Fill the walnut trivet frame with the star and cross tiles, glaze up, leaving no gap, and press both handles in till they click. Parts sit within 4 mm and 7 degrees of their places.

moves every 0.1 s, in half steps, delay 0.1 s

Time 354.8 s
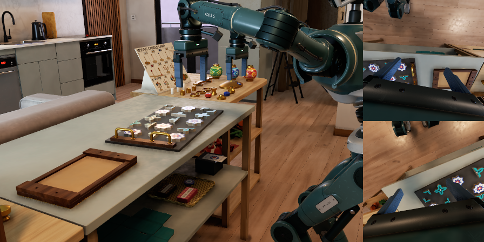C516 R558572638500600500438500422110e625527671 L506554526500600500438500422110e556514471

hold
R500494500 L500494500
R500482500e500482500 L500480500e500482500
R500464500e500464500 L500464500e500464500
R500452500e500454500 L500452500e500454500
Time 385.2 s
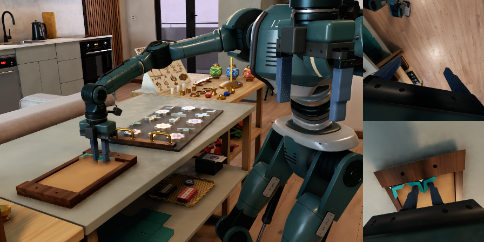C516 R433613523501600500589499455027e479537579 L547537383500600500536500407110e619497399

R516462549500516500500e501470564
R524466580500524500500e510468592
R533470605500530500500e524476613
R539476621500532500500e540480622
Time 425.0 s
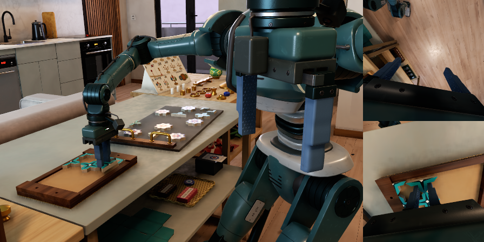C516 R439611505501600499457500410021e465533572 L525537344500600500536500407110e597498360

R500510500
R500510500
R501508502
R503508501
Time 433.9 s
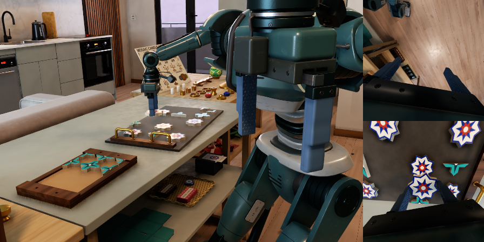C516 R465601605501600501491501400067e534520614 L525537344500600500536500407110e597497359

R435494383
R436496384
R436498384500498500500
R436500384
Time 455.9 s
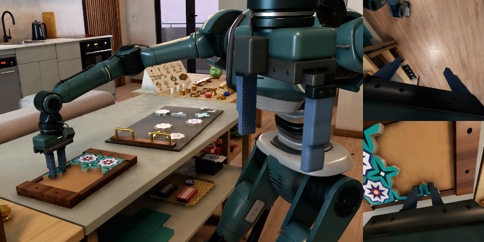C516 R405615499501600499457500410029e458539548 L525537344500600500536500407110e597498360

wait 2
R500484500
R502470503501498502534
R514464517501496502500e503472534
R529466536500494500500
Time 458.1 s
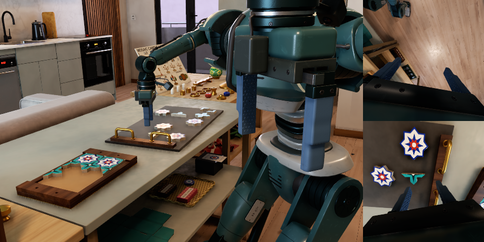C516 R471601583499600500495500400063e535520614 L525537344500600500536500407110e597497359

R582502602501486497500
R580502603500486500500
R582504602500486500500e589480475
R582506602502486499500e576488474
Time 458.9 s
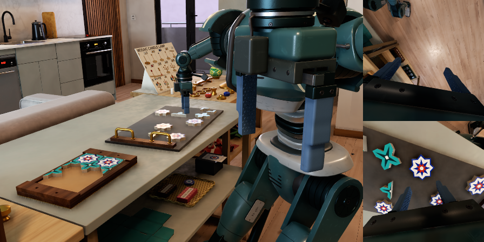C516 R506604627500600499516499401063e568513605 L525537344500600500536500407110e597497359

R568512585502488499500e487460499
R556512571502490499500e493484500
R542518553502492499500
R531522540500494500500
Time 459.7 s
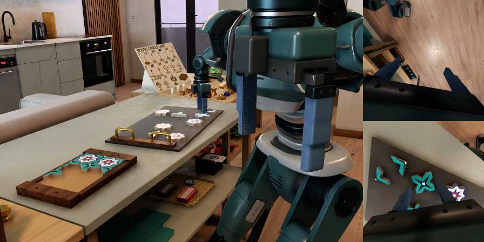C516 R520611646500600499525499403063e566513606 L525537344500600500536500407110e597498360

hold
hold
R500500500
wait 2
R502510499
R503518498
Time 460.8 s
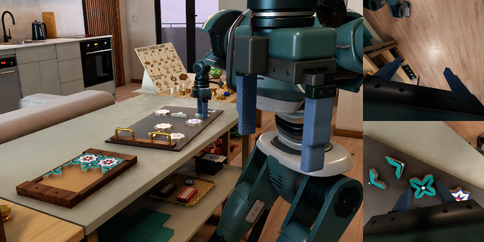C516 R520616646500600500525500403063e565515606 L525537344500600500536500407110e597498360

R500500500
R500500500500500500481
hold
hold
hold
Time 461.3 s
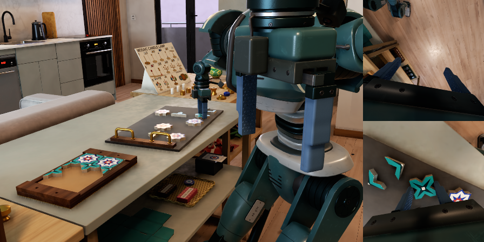C516 R520616646500600500525500403050e565515606 L525537344500600500536500407110e597498360

hold
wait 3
R500484500
R498470497
R489464483
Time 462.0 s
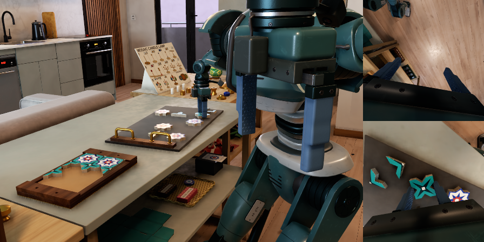C516 R520613646500600500525500403050e566513606 L525537344500600500536500407110e597498360

R477466465500498500500e486450497
R458470439e476442499
R442476416
R432478404
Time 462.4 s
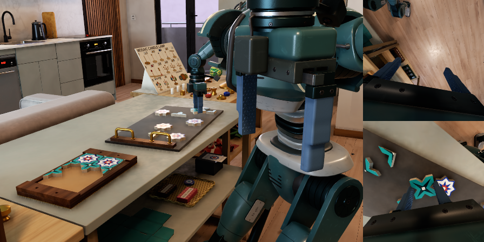C516 R512606633500600500526500403050e562503605 L525537344500600500536500407110e597497359

R428482399500498500500
R426484395
R427486393498498501500e457494511
R427488393e452508515
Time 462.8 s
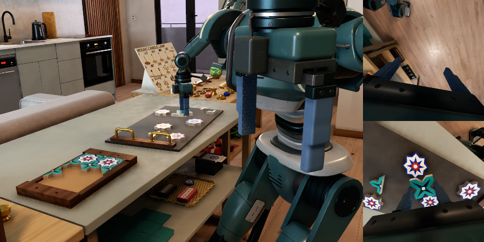C516 R496603610501600500527500404050e553498607 L525537344500600500536500407110e597497359

R427490393e443516519
R427492393500498500500e432524521
R426492395e422534520
R426492395e416544517
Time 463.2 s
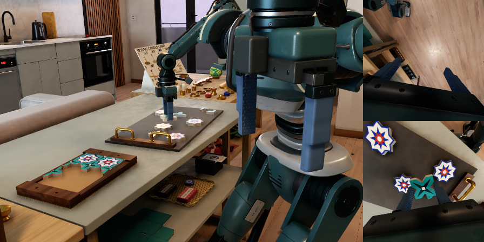C516 R481601587501600500528500404050e538503611 L525537344500600500536500407110e597498360

R425494394e408552513
R427496393498498501500
R427496393
R427496393
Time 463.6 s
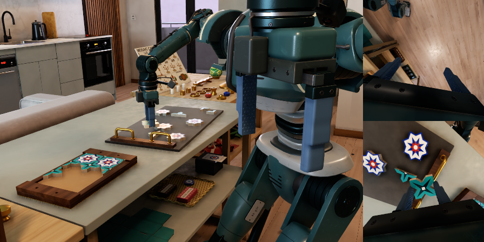C516 R465599564500600500529500404050e516516611 L525537344500600500536500407110e597498360

R427498393
R427500393500498500500
R427502393
R427504393499498503500e398550428
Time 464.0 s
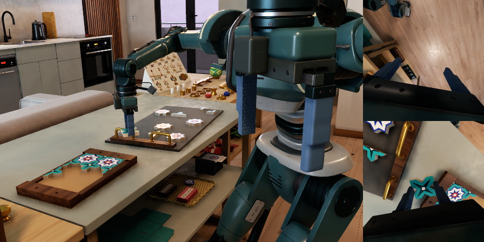C516 R450599540501600500530500405050e492531601 L525537344500600500536500407110e597498360

R427504393499498503500
R426504395
R428510394500498500500
R429512396
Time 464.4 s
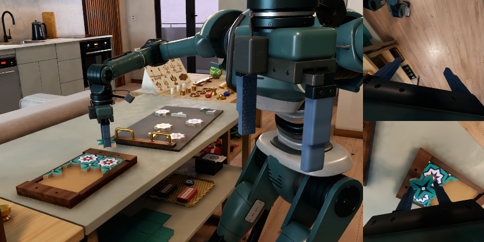C516 R434601517500600500531500405050e472539581 L525537344500600500536500407110e597498360

R433514403
R441516414499498503500
R450522428
R463528448
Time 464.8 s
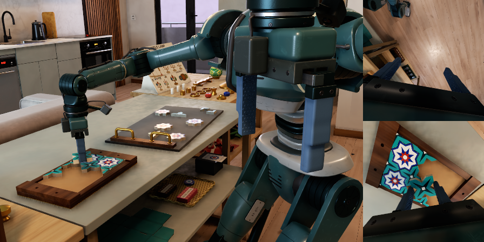C516 R422604498500600500532500405050e463544560 L525537344500600500536500407110e597498360

R475530466
R488528486
R496524498
hold
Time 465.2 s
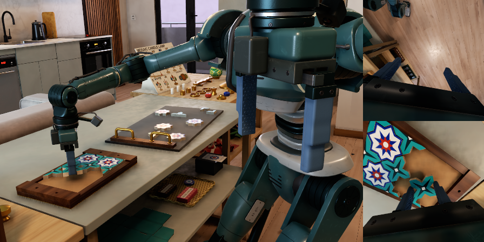C516 R418610493500600500532500405050e462547554 L525537344500600500536500407110e597498360

R500504500
hold
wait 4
R498502501500498500500
R497504502499498498500
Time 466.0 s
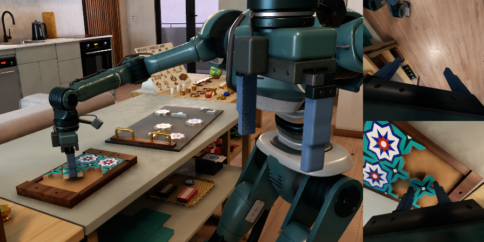C516 R418611493500600500533500405050e462547554 L525537344500600500536500407110e597498360

R498506501
R500508500e499496498
R500510500
R500510500
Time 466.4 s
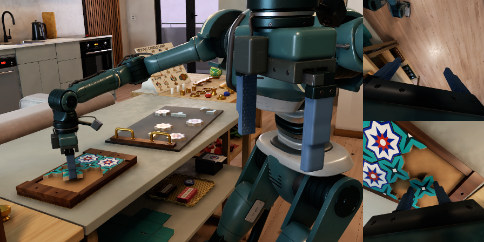C516 R418613493500600500533500406050e462547554 L525537344500600500536500407110e597497359

R500510500
R500508500
R500506500
R500504500
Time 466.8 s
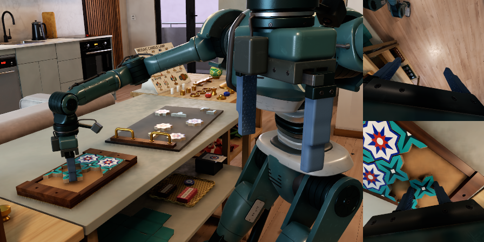C516 R418615493500600500533499406050e462548553 L525537344500600500536500407110e597497359

hold
hold
R502500499
hold
hold
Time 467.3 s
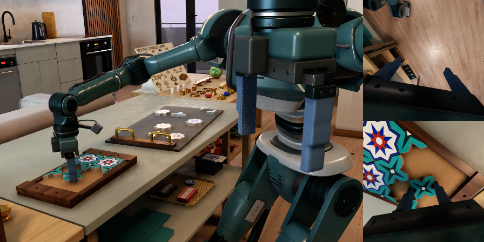C516 R418615493500600500533499406050e462548553 L525537344500600500536500407110e597497359

R500500500500500500510
R500500500500500500508
hold
hold
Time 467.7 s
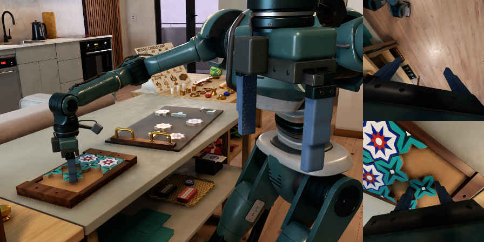C516 R418615493500600500533499406058e462548553 L525537344500600500536500407110e597497359

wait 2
R500484500
R502470503500500500476
R510466522500504500500
R523472542500510500500
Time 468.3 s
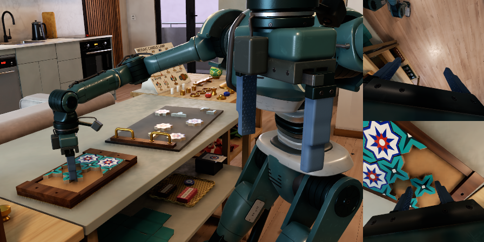C516 R418611494500600500533500405049e462546556 L525537344500600500536500407110e597497359

R540476572500516500500
R553478595499520498500
R559480607499522498500
R562484612500522500500
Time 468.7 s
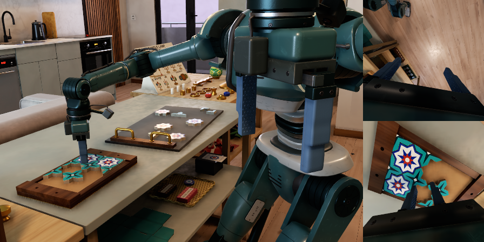C516 R427605511500600499520499402034e470543577 L525537344500600500536500407110e597497359

R564488616502522499500
R565488617502524499500
R565490617499524498500
R565490617499522498500
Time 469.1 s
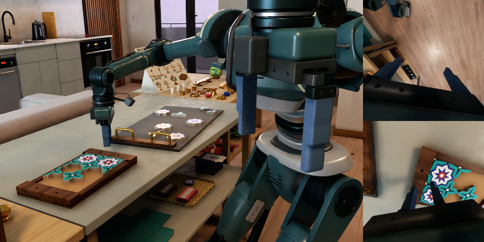C516 R441603536500600500503500400034e488534598 L525537344500600500536500407110e597498359

R565492617502522499500
R564494616502524499500
R564496616502524499500e602434538
R562498612500522500500e601440527
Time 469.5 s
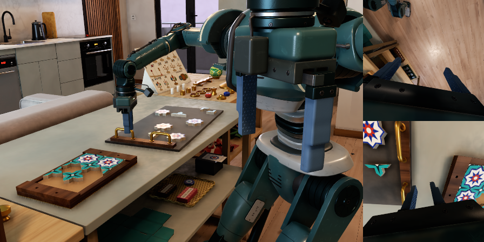C516 R455601561500600500486500401034e510519610 L525537344500600500536500407110e597498359

R557508601500520500500
R548520588500518500500
R535534563501514497500
R521540543502510499500
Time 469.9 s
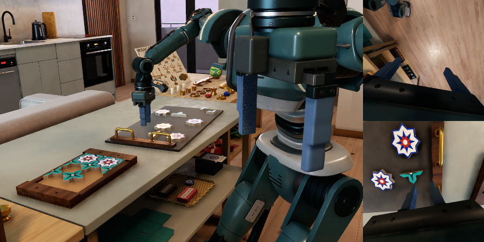C516 R466604582500600500471500404034e524510612 L525537344500600500536500407110e597497359

R512536521500506500500
R504526507
hold
R499504498
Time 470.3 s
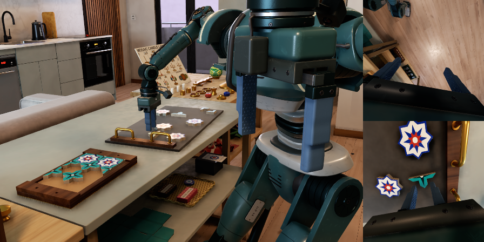C516 R468611586500600500468500405034e523511612 L525537344500600500536500407110e597497359

hold
R500500500
hold
hold
R500508500
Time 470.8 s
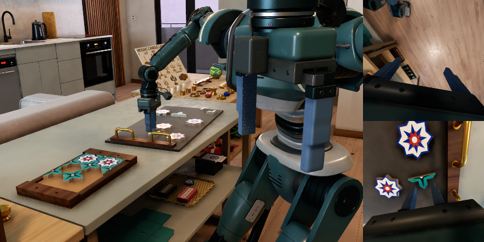C516 R468611586500600500468500405034e523511612 L525537344500600500536500407110e597497359

R500518500
R500524500499500498500
R500524500
R502516499
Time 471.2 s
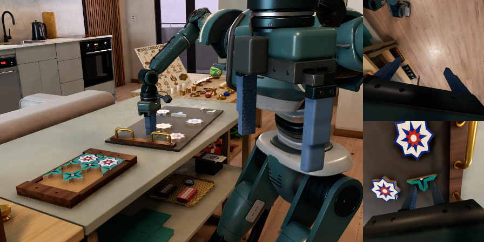C516 R468615586501600499468499405034e520512612 L525537344500600500536500407110e597497359

hold
hold
R500500500500500500482
hold
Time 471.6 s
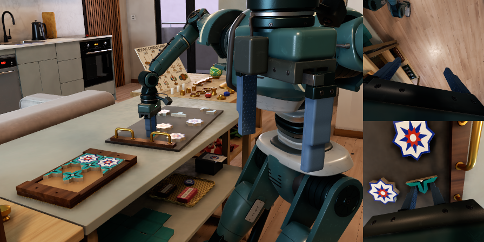C516 R468616586501600499468499405028e519512612 L525537344500600500536500407110e597497359

hold
hold
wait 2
R500484500
R499464498
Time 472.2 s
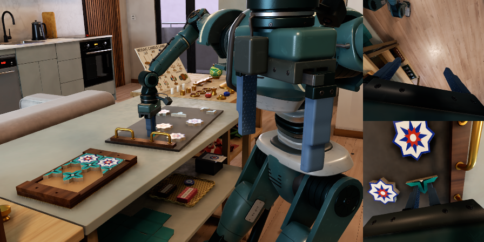C516 R468616586501600499468500405021e520512612 L525537344500600500536500407110e597497359

R495444489
R490434473500502500500
R480442451500504500500
R471458431500504500500
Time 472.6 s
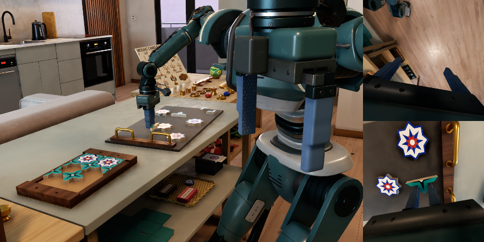C516 R466603582500600500467500406021e523510612 L525537344500600500536500407110e597497359

R464478409500504500500
R460492395500504500500
R454496387500504500500
R452496383
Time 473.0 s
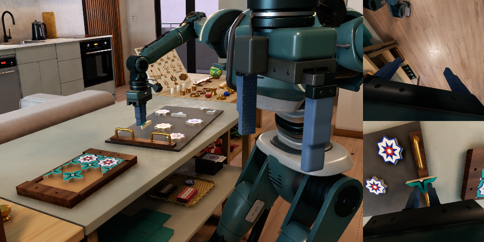C516 R459599562501600500464500407021e508520609 L525537344500600500536500407110e597497359

R452496380500504500500
R453496382
R453498382499504503500e402552428
R453500382499504503500
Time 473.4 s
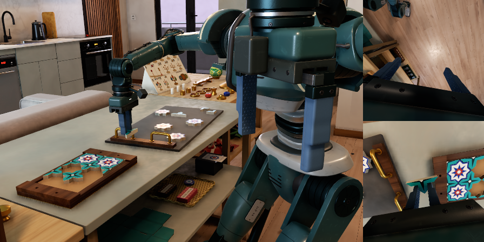C516 R449598536501600500462500407021e486534597 L525537344500600500536500407110e597497359

R453504382498504501500
R453508382498504501500
R456512385
R457518392500502500500
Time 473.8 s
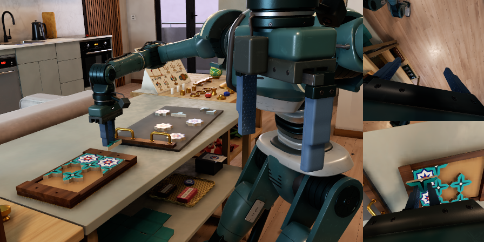C516 R439599510500600500459500409021e469542576 L525537344500600500536500407110e597497360

R463522404500504500500
R469526420
R477532443499502503500
R484536465
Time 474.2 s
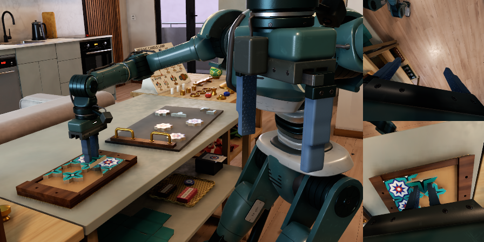C516 R432604490501600500457500410021e463547558 L525537344500600500536500407110e597498360

R493534486
R498526497
hold
R501504502
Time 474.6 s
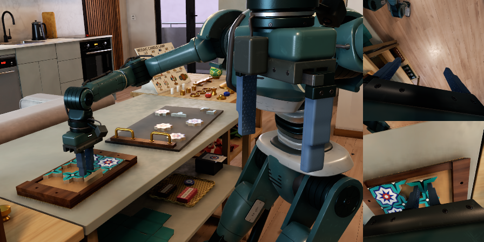C516 R430611487500600500457500410021e463550555 L525537344500600500536500407110e597498360

hold
hold
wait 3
R499502498499500498500
R499504498498502497500
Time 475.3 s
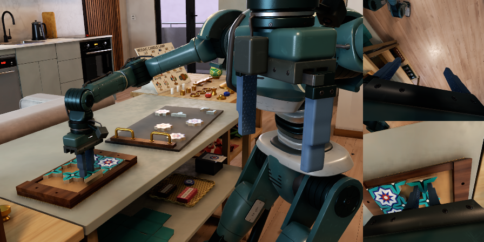C516 R430611488500600500457500410021e463550555 L525537344500600500536500407110e597498360

R499508498
R500510500499500498500
R500510500
R500510500
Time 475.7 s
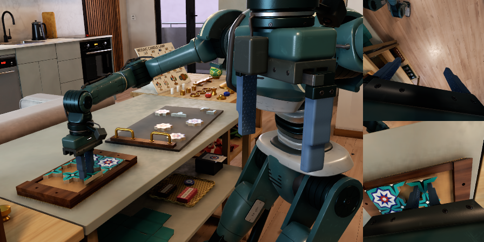C516 R430613487502600499456500410021e463551555 L525537344500600500536500407110e597498360

R500508500
R502508499
R502506499
R500504500
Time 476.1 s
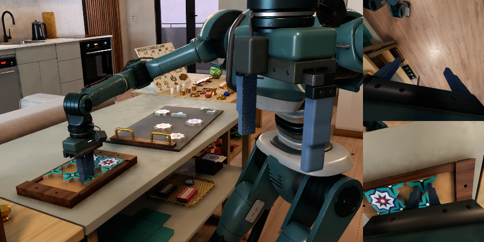C516 R430614487502600499456500410021e463551555 L525537344500600500536500407110e597498360

R500502500
R500502500
hold
hold
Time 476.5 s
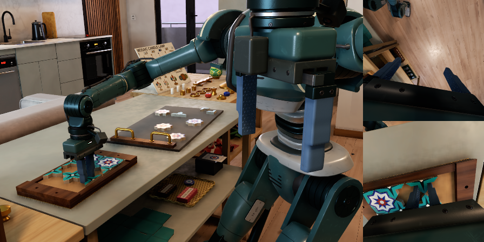C516 R430615487502600499456500410021e463552555 L525537344500600500536500407110e597498360

R500500500500500500510
R500500500500500500508
hold
hold
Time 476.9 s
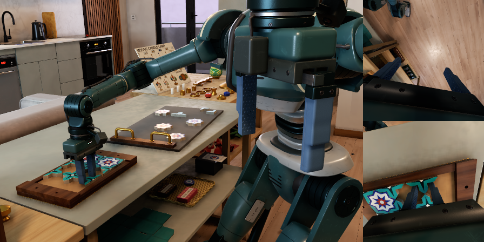C516 R430615487502600499456500410029e463552555 L525537344500600500536500407110e597498360

hold
hold
R500486500e495484503
R502470503500500500540e494482506
R507468522500500500540e502484525
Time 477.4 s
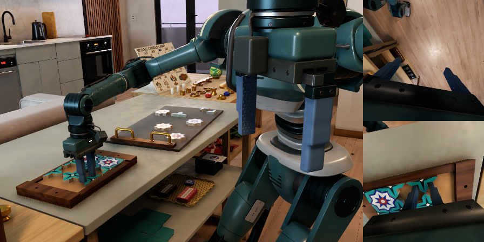C516 R430612487501600499456500410029e463549555 L525537344500600500536500407110e597498360

R519476543500498500540
R528480572500496500540
R539482596500496500500
R545484612500496500500
